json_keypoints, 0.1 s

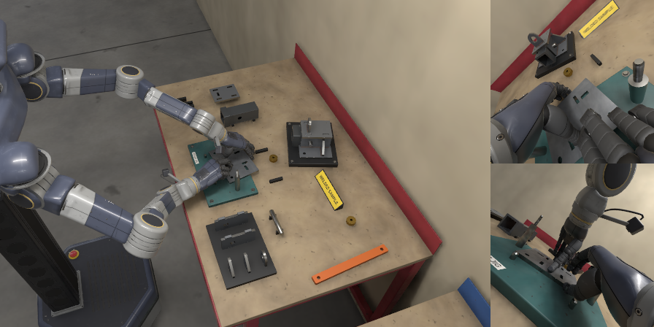R 609 -56 42, 70 25 -67, 63 22 74, 24, tips 15 27 125, 23 65 125, 6 66 125, -10 40 66, -22 39 59. L 665 -12 29, -4 0 -100, -100 0 4, 96, tips 15 17 120, 21 -109 123, 4 -108 124, -13 -108 121, -27 -103 103. Base. Camera 367 -983 1197, 21 61 -76, 94 -33 0
{"right": {"points": [525.1, -86.9, 122.0, 595.2, -61.3, 25.5, 622.7, -51.6, 57.9], "thumb": [14.9, 27.0, 124.8], "index": [23.3, 65.3, 124.8], "middle": [6.0, 66.0, 125.2], "ring": [-9.9, 40.0, 65.7], "little": [-21.6, 39.4, 59.1]}, "left": {"points": [670.3, -12.1, 148.6, 607.5, -12.0, 31.0, 723.4, -12.0, 26.3], "thumb": [15.0, 16.7, 119.5], "index": [20.7, -108.7, 122.9], "middle": [3.6, -107.9, 124.3], "ring": [-12.8, -108.1, 120.9], "little": [-27.5, -103.4, 102.7]}, "base": [0.0, 0.0, 0.000]}

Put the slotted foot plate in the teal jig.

{"right": {"points": [527.3, -86.0, 121.0, 598.6, -60.0, 25.9, 624.2, -51.0, 56.2], "thumb": [15.1, 30.4, 124.6], "index": [23.3, 65.4, 124.7], "middle": [6.0, 65.3, 125.4], "ring": [-10.0, 40.7, 65.0], "little": [-21.6, 39.4, 58.9]}, "left": {"points": [672.3, -13.2, 147.7, 607.1, -13.2, 31.4, 722.8, -13.3, 24.4], "thumb": [15.0, 13.7, 122.5], "index": [21.0, -107.9, 123.3], "middle": [3.6, -108.0, 124.3], "ring": [-12.8, -108.3, 120.7], "little": [-27.9, -104.6, 101.7]}, "base": [0.0, 0.1, 0.000]}
